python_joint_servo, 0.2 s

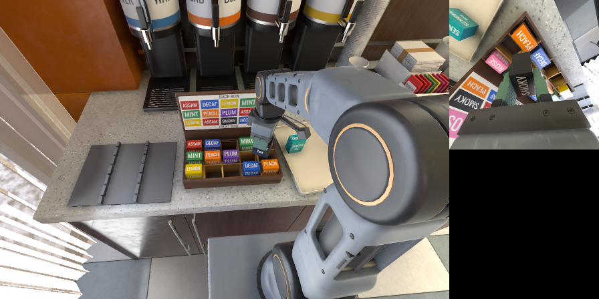R joints -4 1 122 -1 57 -57, 404 21 162, 0 -1 -100, -87 48 0, 32. Torso joints 496. Base. Head -4 53. Camera 14 161 645, 60 -4 -80, -7 -100 0
arm.servo_j([-0.068, 0.021, 2.124, -0.013, 0.998, -0.990])
arm.gripper.move(0.032)
torso.move(0.496)
base.move(0.000, 0.000, 0.000)
head.move(-0.071, 0.925)

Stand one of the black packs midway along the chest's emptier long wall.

arm.servo_j([-0.222, 0.003, 2.155, -0.003, 0.985, -1.199])
arm.gripper.move(0.030)
